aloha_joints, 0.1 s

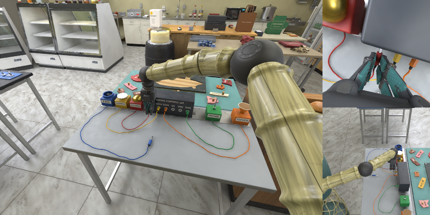R joints 112 -8 55 70 -53 -66 60, 778 265 66, 0 0 -100, 5 -100 0, 13. Torso joints 594. Camera 134 22 616, 76 20 -61, 26 -97 0
[1.961, -0.142, 0.959, 1.227, -0.922, -1.146, 1.052, 0.12, 0.594]

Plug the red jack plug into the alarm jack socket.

[1.955, -0.147, 0.957, 1.209, -0.920, -1.151, 1.041, 0.00, 0.594]
